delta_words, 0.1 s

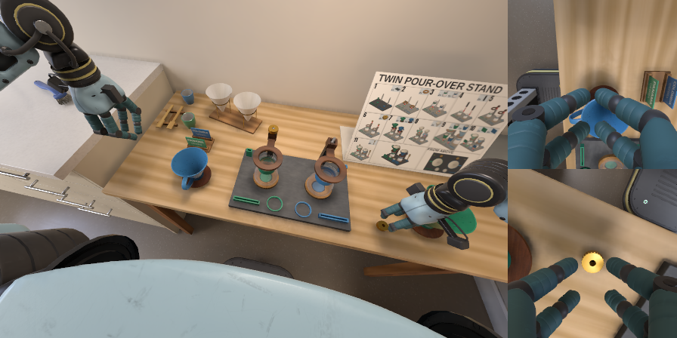R 392 487 142, 0 100 -1, -98 0 -18, 26, tips 18 -21 131, 19 21 131, -19 20 131, -19 -21 131. L -311 317 312, 0 100 0, 21 1 98, 3, tips 19 10 131, 19 -10 131, -19 -10 131, -19 10 131. Base. Head 12 57. Camera 1338, 0 84 54, 100 0 0

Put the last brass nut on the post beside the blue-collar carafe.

R left 1 down 9 close 1t500499500i500500500m500500500r500500500 L right 0 close 1i500500500r500499500 B500500500
